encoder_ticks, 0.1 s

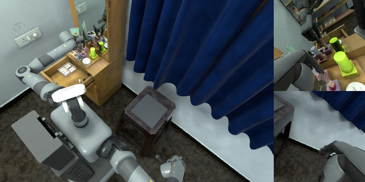R joints 38 127 -84 125 -139 12 -106, 338 -469 132, 0 0 -100, 97 -25 0, 96, tips 17 -13 122, 29 106 123, 6 107 125, -18 107 121. L joints -29 77 28 107 63 -56 29, 476 607 270, 7 0 -100, -92 -38 -6, 4, tips 16 -31 124, 25 -59 125, 6 -45 63, -14 -43 56. Torso joints 413. Base. Camera -47 -330 1365, 43 28 -86, 68 -72 11
2481,3490,1097,3468,471,2190,842,96,17,-13,122,29,106,123,6,107,125,-18,107,121,1719,2918,2372,3261,2770,1410,2380,4,16,-31,124,25,-59,125,6,-45,63,-14,-43,56,413,0,0,2048

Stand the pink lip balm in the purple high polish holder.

2481,3490,1097,3468,471,2190,843,96,17,-13,122,29,106,124,6,107,125,-18,107,121,1712,2914,2371,3266,2751,1417,2383,0,19,-39,122,24,-52,122,6,-45,63,-13,-43,56,413,0,0,2048
